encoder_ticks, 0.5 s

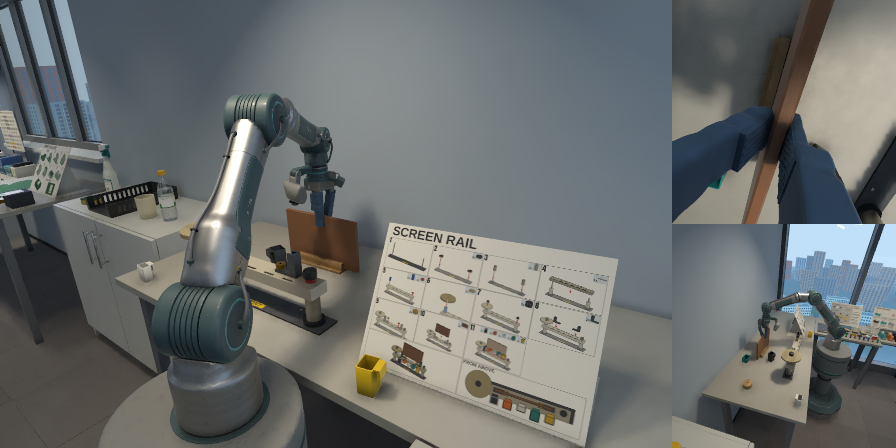R joints -38 39 72 0 68 -66, 543 408 148, 0 1 -100, -97 -24 0, 11. Torso joints 63. Base. Camera -145 -645 588, 54 77 -34, 80 -59 -7
1611,2496,2866,2054,2827,1302,11,63,0,0,2048

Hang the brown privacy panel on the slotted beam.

1611,2469,2825,2054,2894,1305,0,63,0,0,2048
